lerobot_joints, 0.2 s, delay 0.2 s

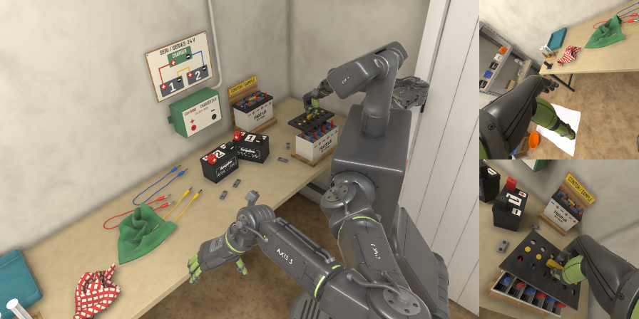R joints 115 118 -112 120 62 -64 32, 317 -537 196, 0 1 -100, 91 -41 0, 3, tips 17 32 124, 16 56 126, 6 45 63, -10 43 56, -22 42 51. L joints 60 118 -49 142 81 -64 52, 297 399 305, -1 1 -100, -96 -29 1, 96, tips 15 12 123, 21 -106 124, 4 -106 125, -13 -107 122, -28 -104 102. Torso joints 447. Base. Camera -21 816 1040, 37 -70 -61, -91 -40 -10
{"right_j1.pos": 114.7, "right_j2.pos": 117.6, "right_j3.pos": -111.5, "right_j4.pos": 120.0, "right_j5.pos": 62.3, "right_j6.pos": -63.9, "right_j7.pos": 31.8, "right_grip.pos": 3, "right_thumb_x.pos": 16.5, "right_thumb_y.pos": 32.5, "right_thumb_z.pos": 124.4, "right_index_x.pos": 16.0, "right_index_y.pos": 55.8, "right_index_z.pos": 125.7, "right_middle_x.pos": 6.2, "right_middle_y.pos": 44.6, "right_middle_z.pos": 62.7, "right_ring_x.pos": -10.0, "right_ring_y.pos": 43.1, "right_ring_z.pos": 55.8, "right_little_x.pos": -21.9, "right_little_y.pos": 41.6, "right_little_z.pos": 50.5, "left_j1.pos": 60.1, "left_j2.pos": 118.0, "left_j3.pos": -48.5, "left_j4.pos": 141.9, "left_j5.pos": 81.2, "left_j6.pos": -63.7, "left_j7.pos": 52.3, "left_grip.pos": 100, "left_thumb_x.pos": 15.0, "left_thumb_y.pos": 12.0, "left_thumb_z.pos": 123.1, "left_index_x.pos": 21.1, "left_index_y.pos": -105.7, "left_index_z.pos": 124.2, "left_middle_x.pos": 4.0, "left_middle_y.pos": -106.2, "left_middle_z.pos": 125.3, "left_ring_x.pos": -12.5, "left_ring_y.pos": -106.9, "left_ring_z.pos": 121.5, "left_little_x.pos": -28.1, "left_little_y.pos": -104.4, "left_little_z.pos": 102.2, "t1.pos": 446.8, "forward.pos": 0.0, "left.pos": 0.0, "turn_left.pos": 0.0}

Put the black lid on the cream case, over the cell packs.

{"right_j1.pos": 115.8, "right_j2.pos": 118.0, "right_j3.pos": -111.7, "right_j4.pos": 119.7, "right_j5.pos": 62.3, "right_j6.pos": -64.7, "right_j7.pos": 30.7, "right_grip.pos": 0, "right_thumb_x.pos": 17.3, "right_thumb_y.pos": 50.4, "right_thumb_z.pos": 118.4, "right_index_x.pos": 19.1, "right_index_y.pos": 38.4, "right_index_z.pos": 118.2, "right_middle_x.pos": 6.2, "right_middle_y.pos": 44.7, "right_middle_z.pos": 62.7, "right_ring_x.pos": -10.1, "right_ring_y.pos": 43.3, "right_ring_z.pos": 55.8, "right_little_x.pos": -21.5, "right_little_y.pos": 41.6, "right_little_z.pos": 50.4, "left_j1.pos": 60.1, "left_j2.pos": 118.1, "left_j3.pos": -48.4, "left_j4.pos": 141.9, "left_j5.pos": 81.3, "left_j6.pos": -63.8, "left_j7.pos": 52.2, "left_grip.pos": 100, "left_thumb_x.pos": 15.0, "left_thumb_y.pos": 12.0, "left_thumb_z.pos": 123.1, "left_index_x.pos": 21.1, "left_index_y.pos": -105.6, "left_index_z.pos": 124.2, "left_middle_x.pos": 4.0, "left_middle_y.pos": -106.2, "left_middle_z.pos": 125.3, "left_ring_x.pos": -12.6, "left_ring_y.pos": -106.9, "left_ring_z.pos": 121.5, "left_little_x.pos": -28.2, "left_little_y.pos": -104.3, "left_little_z.pos": 102.2, "t1.pos": 446.1, "forward.pos": 0.0, "left.pos": 0.0, "turn_left.pos": 0.0}
